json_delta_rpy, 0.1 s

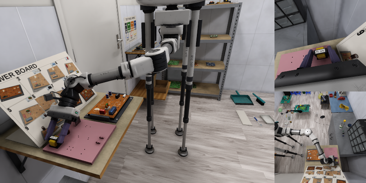R 885 -441 31, 77 -13 -63, -17 -99 0, 49. Base. Camera 1258 -48 437, -87 -16 -47, -15 99 -6

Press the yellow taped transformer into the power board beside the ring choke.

{"arm": {"grip": 0.29}}
